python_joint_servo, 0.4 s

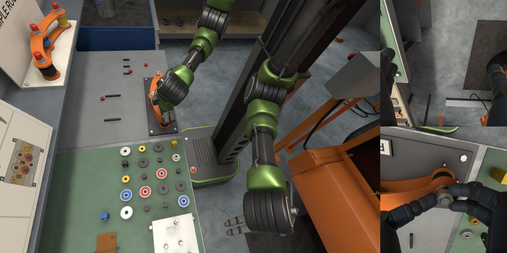R joints -54 11 77 -30 -111 -56, 362 91 69, 0 5 -100, -26 97 5, 12, tips 0 -16 129, 12 14 130, -12 13 129. L joints 64 -8 109 -40 -108 -77, 162 541 130, 3 8 -100, -100 7 -2, 126, tips 0 75 145, 12 -74 147, -12 -74 147. Torso joints 825. Base. Camera 419 519 702, -21 -49 -84, -97 20 12
right.servo_j([-0.950, 0.196, 1.348, -0.528, -1.935, -0.969])
right.gripper.move(0.012)
right.move_thumb(0.000, -0.016, 0.129)
right.move_index(0.012, 0.014, 0.130)
right.move_middle(-0.012, 0.013, 0.129)
left.servo_j([1.115, -0.141, 1.903, -0.692, -1.892, -1.340])
left.gripper.move(0.126)
left.move_thumb(0.000, 0.075, 0.145)
left.move_index(0.012, -0.074, 0.147)
left.move_middle(-0.012, -0.074, 0.147)
torso.move(0.825)
base.move(0.000, 0.000, 0.000)

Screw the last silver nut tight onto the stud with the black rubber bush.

right.servo_j([-0.978, 0.102, 1.470, -0.645, -1.611, -1.513])
right.gripper.move(0.019)
right.move_thumb(0.000, -0.018, 0.129)
right.move_index(0.012, 0.017, 0.130)
right.move_middle(-0.012, 0.016, 0.129)
left.servo_j([1.115, -0.142, 1.904, -0.692, -1.892, -1.340])
